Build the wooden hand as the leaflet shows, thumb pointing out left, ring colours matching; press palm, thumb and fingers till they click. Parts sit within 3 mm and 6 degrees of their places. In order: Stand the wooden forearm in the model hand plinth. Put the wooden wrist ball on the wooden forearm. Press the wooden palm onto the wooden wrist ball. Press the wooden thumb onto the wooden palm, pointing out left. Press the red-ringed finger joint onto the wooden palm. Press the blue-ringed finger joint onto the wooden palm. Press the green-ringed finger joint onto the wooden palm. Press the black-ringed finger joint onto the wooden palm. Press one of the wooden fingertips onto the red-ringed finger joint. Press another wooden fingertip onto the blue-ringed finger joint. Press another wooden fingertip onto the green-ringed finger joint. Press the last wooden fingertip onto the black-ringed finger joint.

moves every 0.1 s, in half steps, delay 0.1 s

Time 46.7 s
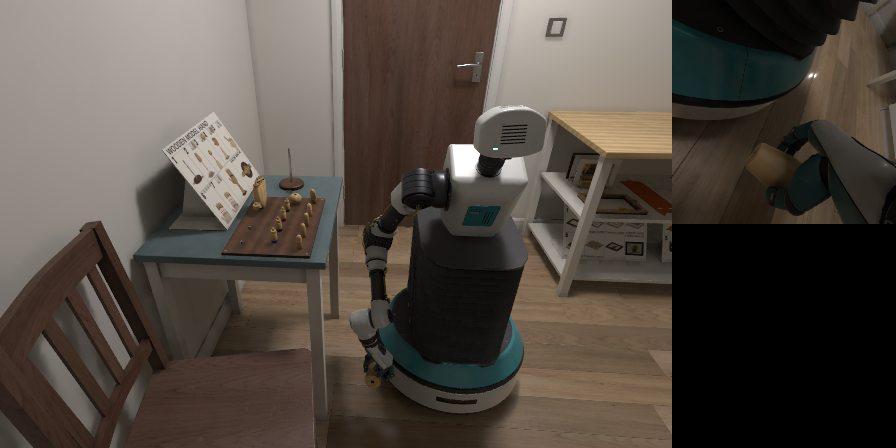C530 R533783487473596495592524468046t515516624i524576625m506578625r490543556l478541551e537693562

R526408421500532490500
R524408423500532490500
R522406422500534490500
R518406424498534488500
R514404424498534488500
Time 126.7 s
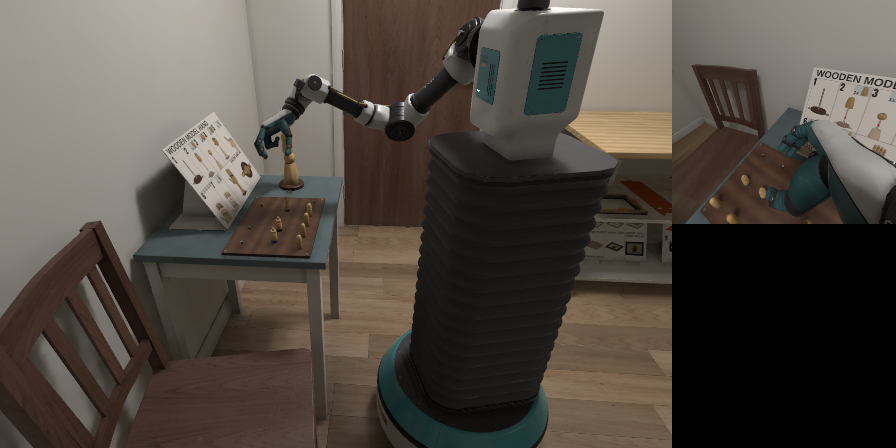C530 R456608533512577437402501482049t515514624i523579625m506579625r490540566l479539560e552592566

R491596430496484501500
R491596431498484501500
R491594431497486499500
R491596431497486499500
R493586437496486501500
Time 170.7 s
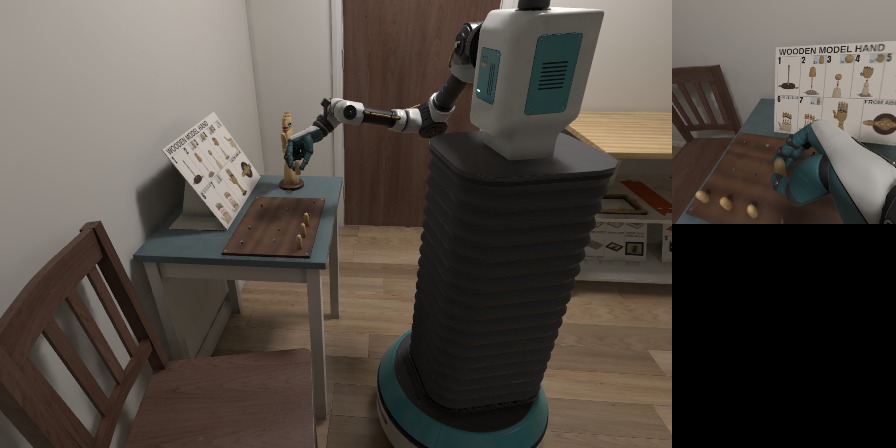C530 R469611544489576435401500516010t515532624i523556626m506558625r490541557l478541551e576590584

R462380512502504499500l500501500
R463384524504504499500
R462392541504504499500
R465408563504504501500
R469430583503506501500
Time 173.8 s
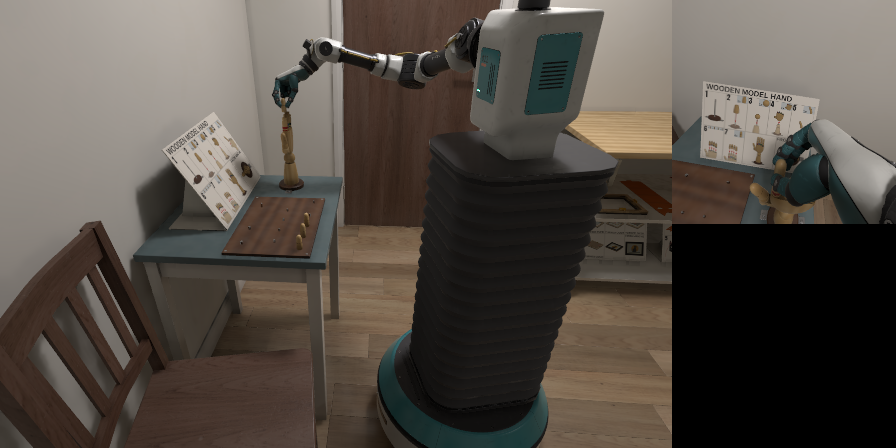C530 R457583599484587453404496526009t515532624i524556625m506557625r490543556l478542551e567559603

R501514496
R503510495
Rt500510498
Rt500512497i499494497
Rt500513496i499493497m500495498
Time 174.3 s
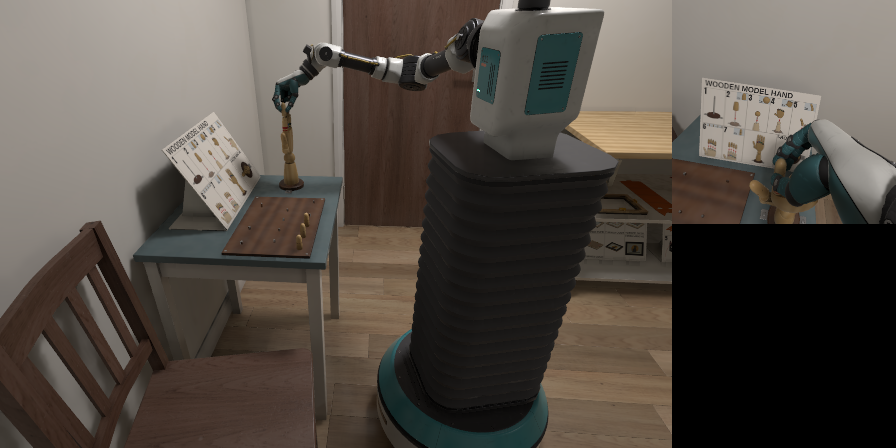C530 R457586599484587453404496526009t516532624i524556626m506557624r490543556l478542551e567559603

Rt500513496m500494498
hold
R501506496502500499500t501519493i497490496m499491496
R501508496506500498500t501522492i497488496m499489495
R501510496508500498500t501523491i497488495
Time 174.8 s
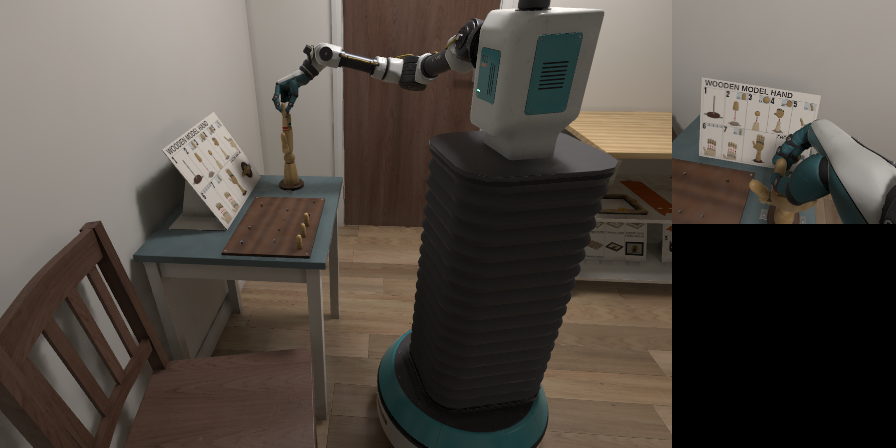C530 R457586599483587453404496526008t516533623i524556625m506557625r490543556l478542551e567560603

R501514496t501522492i497487495
R500516494i497488495
R500520494
R500522494
hold
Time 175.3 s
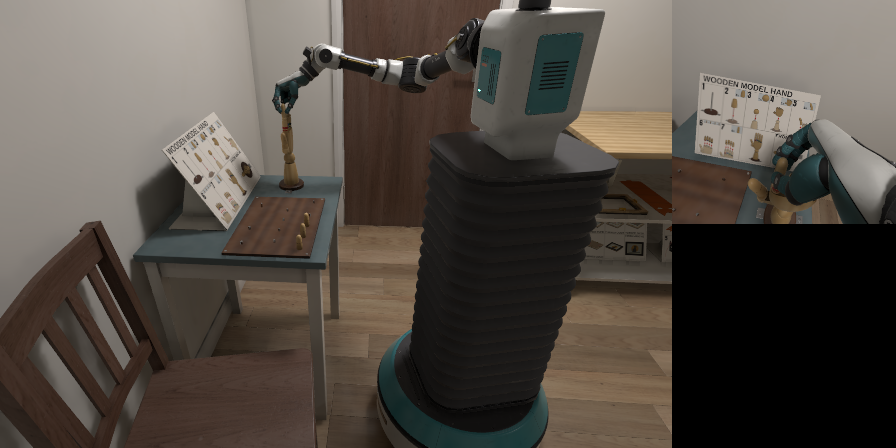C530 R457587598484588456404495526007t516534623i524555625m506557625r490543556l478542551e567561602

R503510495
R504502499
R504496499
R502494499
R501492497
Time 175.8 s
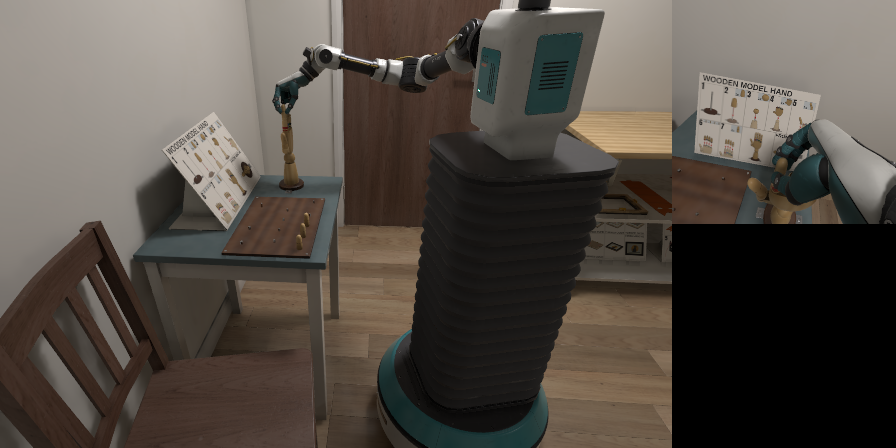C530 R457587599484588456404496526007t516534623i524555625m506558625r490543556l478542551e567561602

hold
R503492497t500514495i498491496m500491496
Rt500514496i498492497
Rt500515495i498491496m500490496
Rt500513496i498493497m500492497
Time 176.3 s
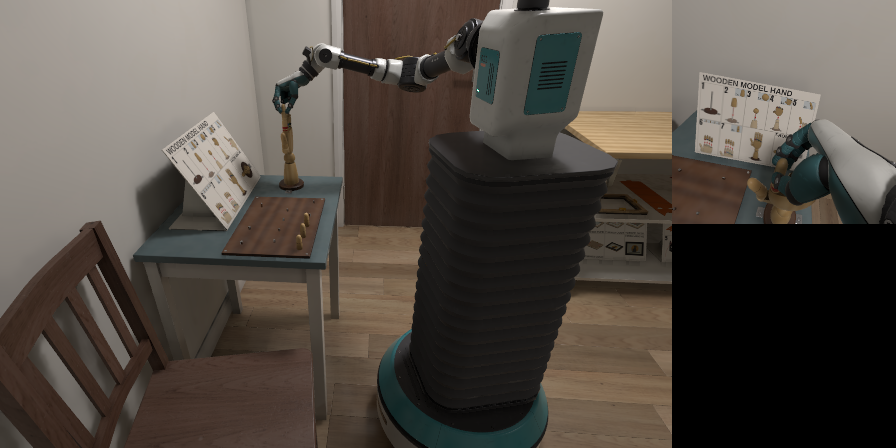C530 R457587599485588456404496526008t515534624i525555625m506558625r490543556l478542551e567560602

Rt500505499i499498499m500497499
Rt500499500i500501500m500501500
Rt500497500i500503500m500504500
Rt500496500i500505500m500505500
Rt500483500i501518500m500518500r500499502l500498504
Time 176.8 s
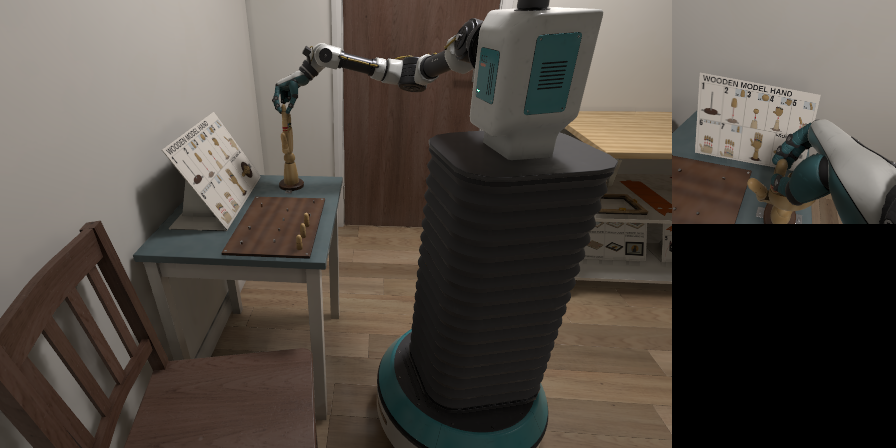C530 R457586599484588456404496526013t515531624i525557625m506560625r490543556l478542551e567560603

Rt500485500i500520500m500517500r500498506l500499503
Ri499516500r500499504l501498506
Rm501504500r500499503l501500503
Ri499501500r500500502l500500503
Rl500500502
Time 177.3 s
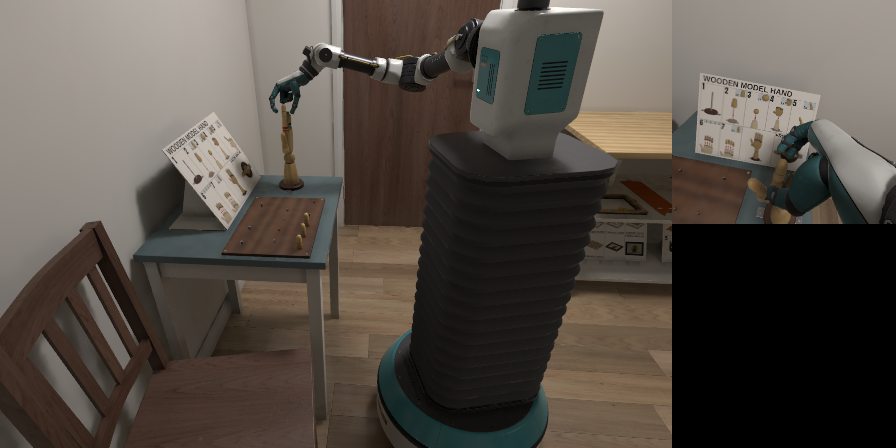C530 R457586599484588456404496526047t515516624i524578625m506578625r490541561l478540557e567560603

Rr500500502
Rr500500502
Rr500500502l501500501
R501492497r500500502
R501472497
R501448491500498500500l500499501
R503438463498496501500r500499501
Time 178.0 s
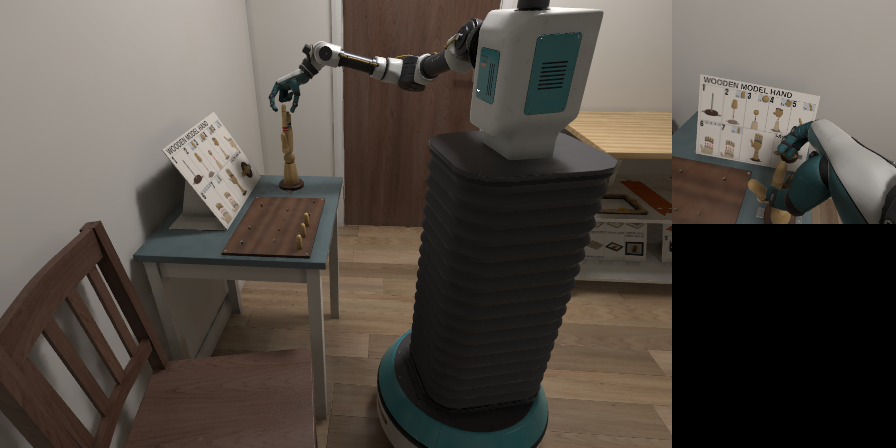C530 R457582599485588456404496526047t515516624i524577625m507578625r490541565l479540559e567559603

R505448429496492501500
R505468400494490500500
R505486388491490499500
R504496384491488499500
R504500384492488500500
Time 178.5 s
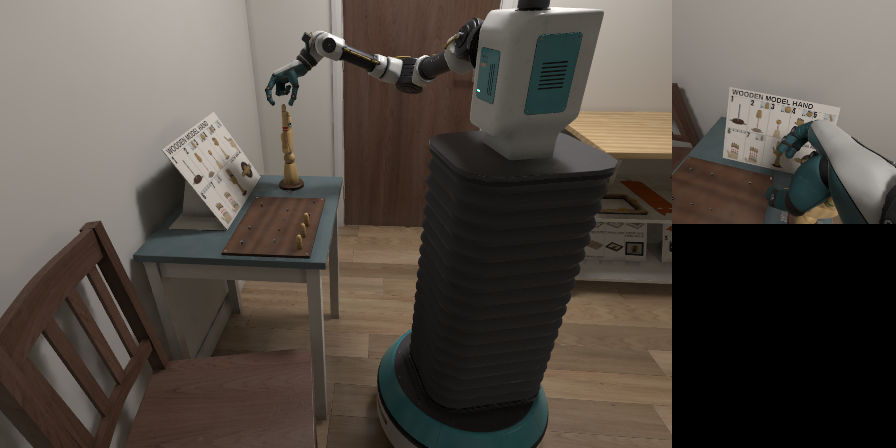C530 R458576577488586450402498519047t515516624i524577625m507578625r490540566l479539560e564563600

R506508383492488500500
R509520386489488499500
R515540393489486499500
R521558406491486499500
R526578423492488500500
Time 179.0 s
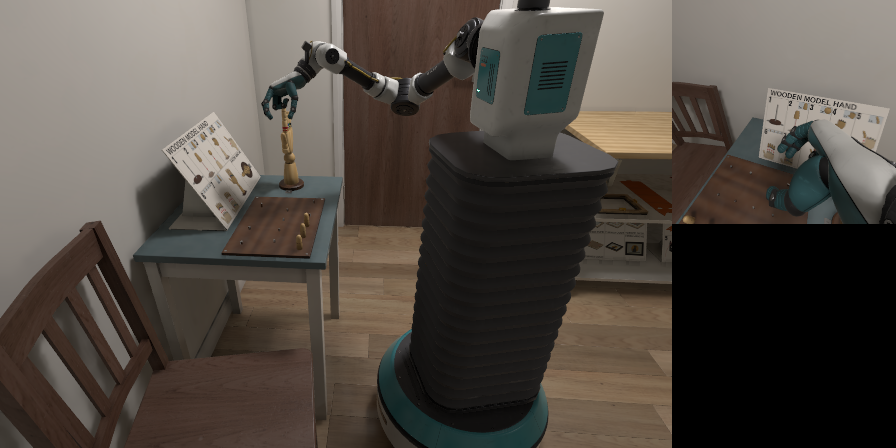C530 R460583552494582443400499509047t515516624i524577625m507578625r490540566l479539560e560579588

R530592441492490500500
R533602458494490500500
R534606468494490500500
R533608473494492500500
R533606473494492500500
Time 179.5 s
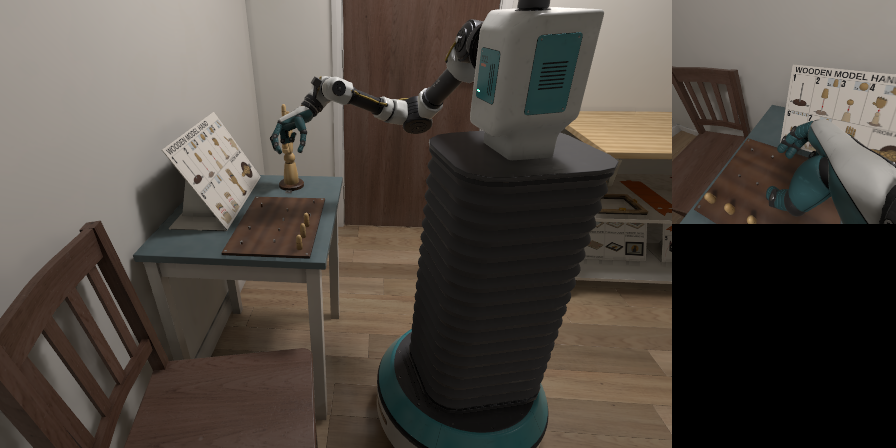C530 R468607541499579438400499501047t515516624i524577625m507578625r490540566l479539560e571591581

R533606473494492500500
R532606475494492500500
R532608475496492499500
R530604476496492499500
R526588477496494499500
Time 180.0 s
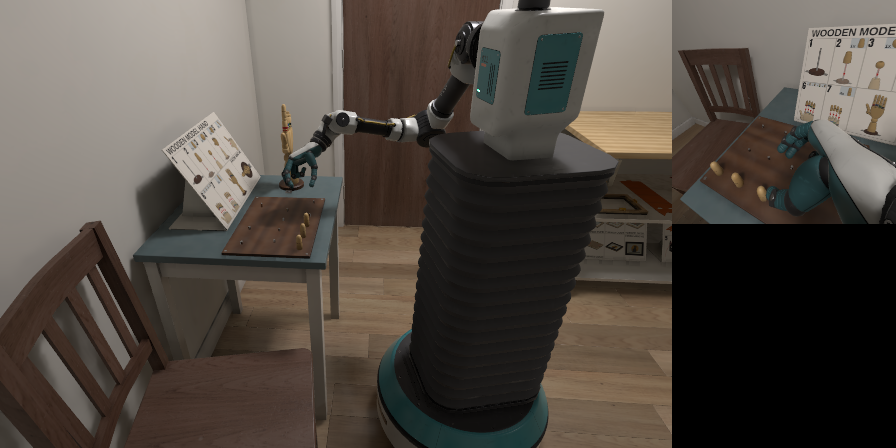C530 R476633535504575434400500494047t515516624i524577625m507578625r490540566l479539560e579599573

R520564483496496499500
R512534490
R507512496
hold
R502496499
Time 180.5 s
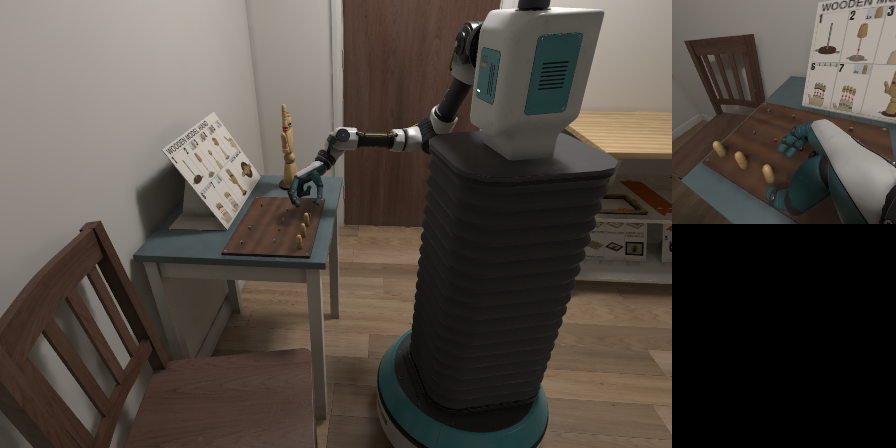C530 R478642533505574433400500492047t515516624i524577625m507578625r490540566l479539560e580602569

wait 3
R498496501
hold
hold
R501498497
hold
hold
R500510487t500505500i500495500m500495500
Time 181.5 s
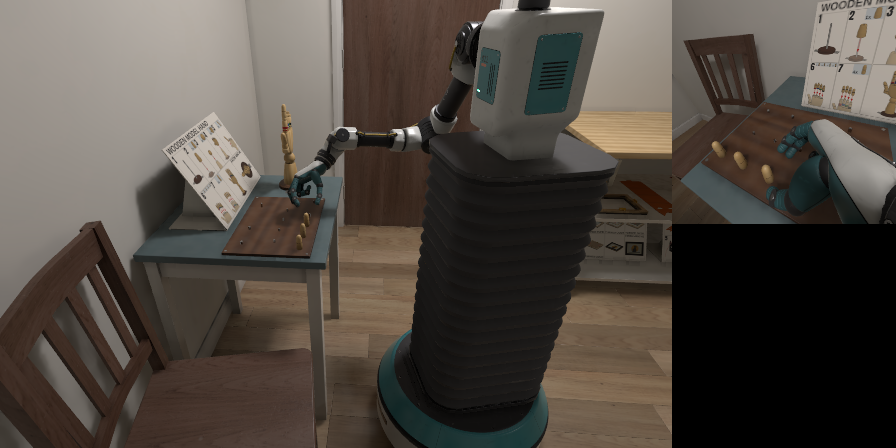C530 R478642533505574433400500492047t515516624i524577625m507578625r490540566l479539560e580601569

R497524478
R497536470i500495500m500495500
R496538468t500504500i500495500m500495500
R497536470i500496500m500495500
R498530473t500503500i500496500m500495500
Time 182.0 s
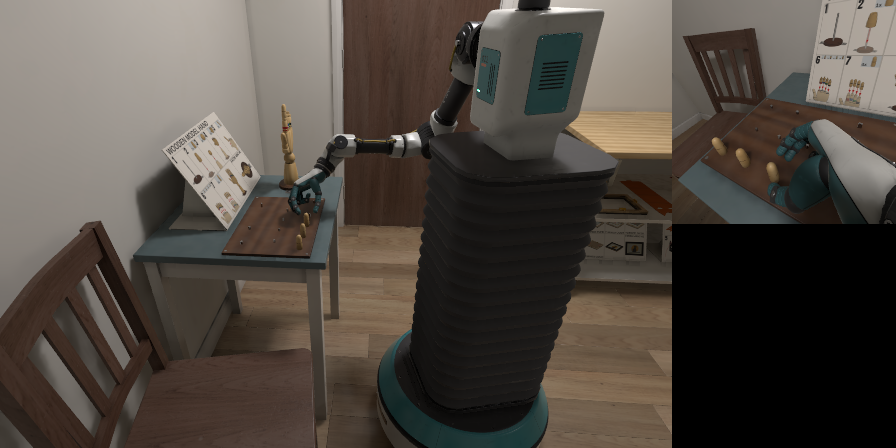C530 R477649528505574433400500492034t515521624i524570625m507571625r490540566l479539560e579605561

R499516484t500503500i500495500m500495500
Rt500504500m500495500
Ri500495500m500495500
Rt500504500i500495500m500494500
Rt500504500i500495500m500494500
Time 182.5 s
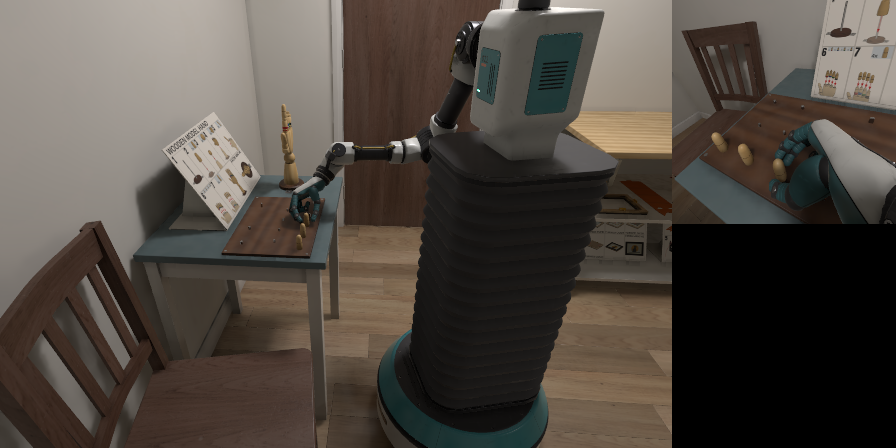C530 R477653526505574433400500492023t515526624i524564625m507563626r490540566l479539560e578606558

Rt500504500i500495500m500494500
Rt500504500i500495500m500494500
Rt500504500i500495500m500499499
Rt500502500i500495500
Rt500499500
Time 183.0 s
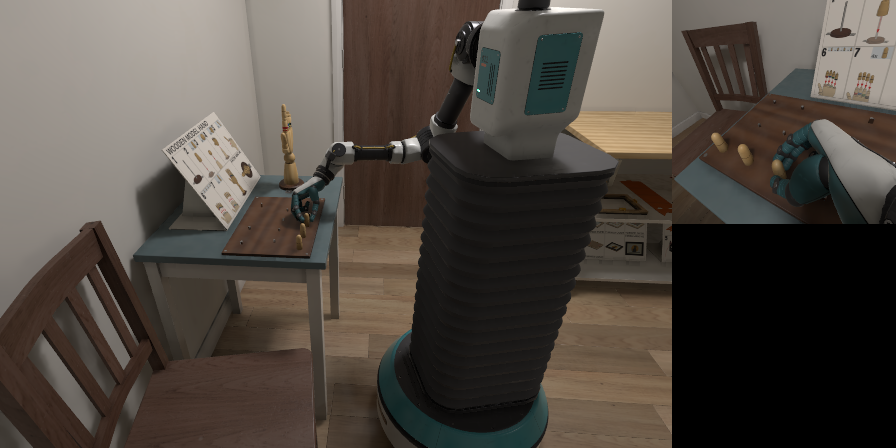C530 R477653526505574433400500492013t515530624i524557626m507558626r490540566l479539560e578606558

Rt500506499i499498499m499495499
Rt501512497i498496498m499492498r500500497l501500498
Rm499493498
Ri499495498r500500497l501500497
Rr500500497l501500497
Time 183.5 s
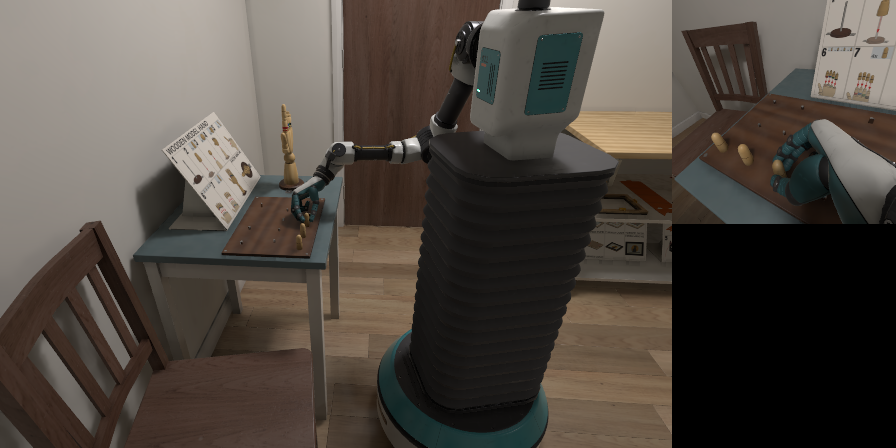C530 R477653526505574433400500492010t515531624i523556626m506557626r490540563l479539558e578606559

Rr500500497
Rr500500497l500500498
R503498497t501511497r500500497l500500498
Rl500500498
Ri499494498r500501497l500501498
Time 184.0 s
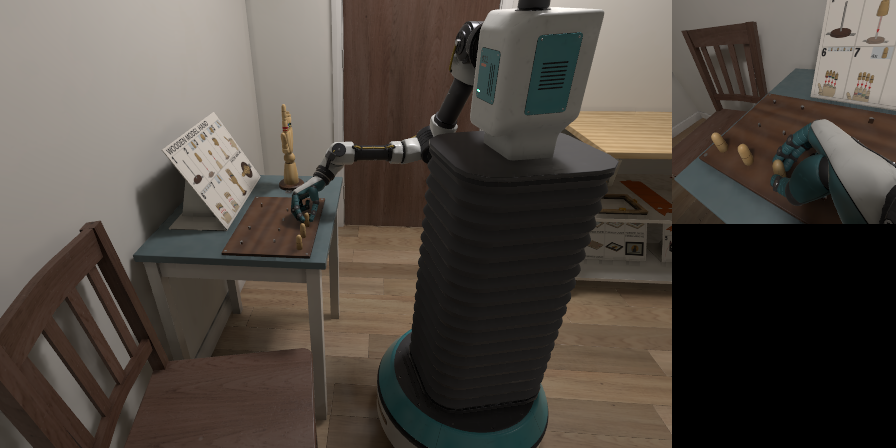C530 R477653526505574433400500492010t515531624i524556625m506557626r490540559l479539554e578606558

Rt501513496m500492497l500501498
Rt501514496
Ri498493497r499501499l500501499
R503484497
R503460497r500502499l500501499
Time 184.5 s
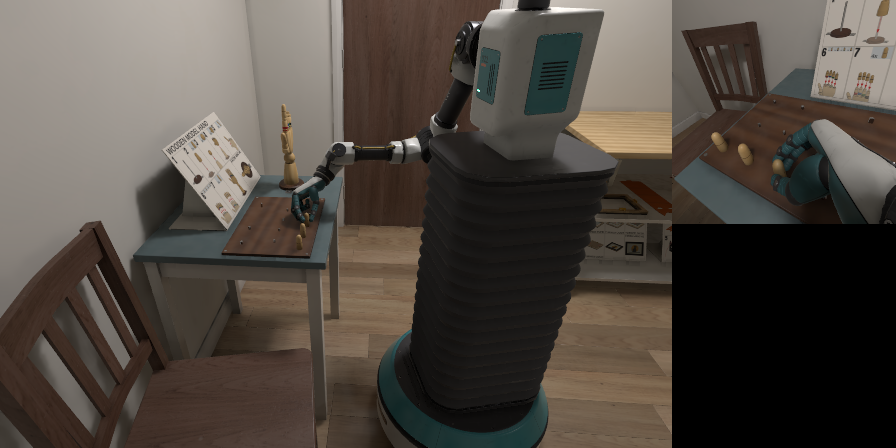C530 R477653526505574433400500492010t515532624i524556625m506557626r490541557l478540552e579606559

R499428498
R496406499
R486394502503502501500
R478388503502506499500
R470382505502508499500
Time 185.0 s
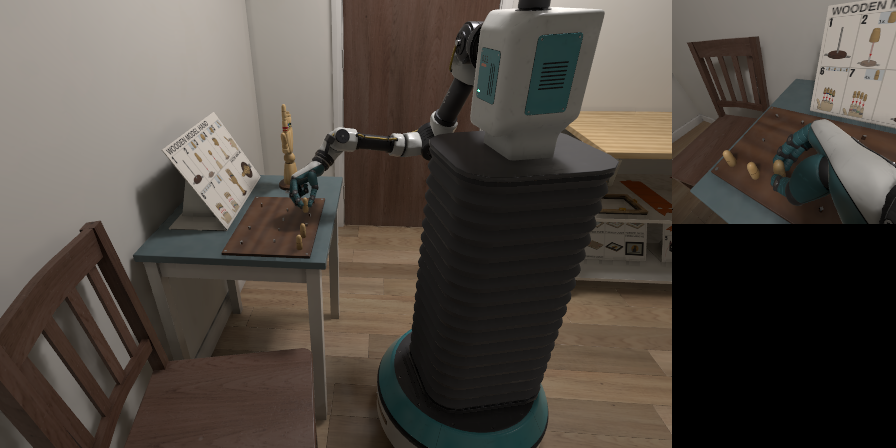C530 R476635526504575434400500493010t515531624i523556625m506557626r490542556l478541551e578604564

R468382506502508499500
R466382506502508499500
R466382506502508499500
R466380504502508499500
R468382504503508501500
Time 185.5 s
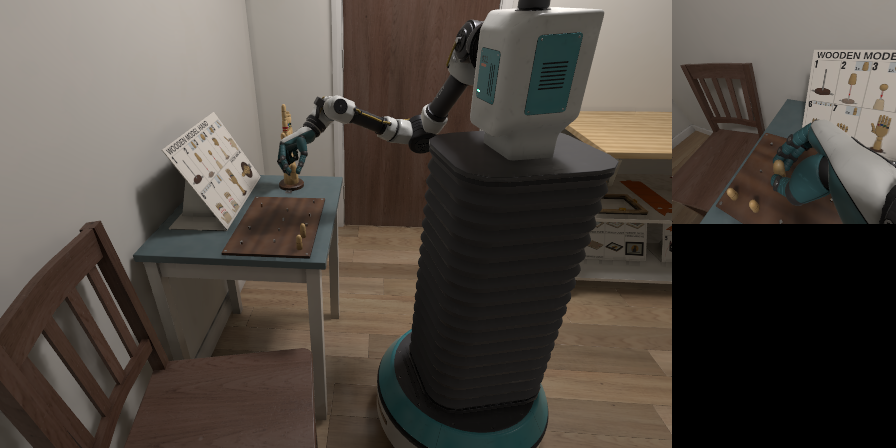C530 R467607528500576435400501500010t515531624i523556625m506557626r490542556l478541551e566598568

R468384510503508501500
R468386518503508501500
R469394535502510499500
R473406554502510499500
R477426574502510499500
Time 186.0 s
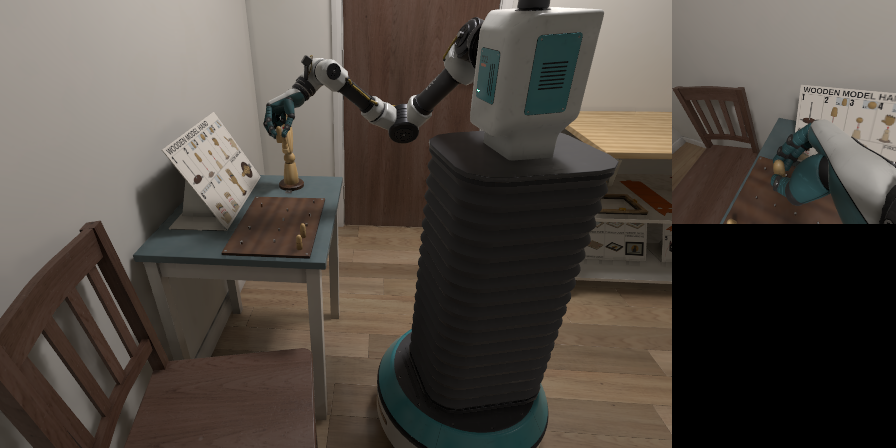C530 R459582533495577436400500508010t515531624i523556625m506556626r490542556l478541551e553588572

R482446591503510501500
R488466602503510501500
R493482605502508499500t500514496i499494498r499501500l500501500
R495492606502508499500
R495496604502508499500
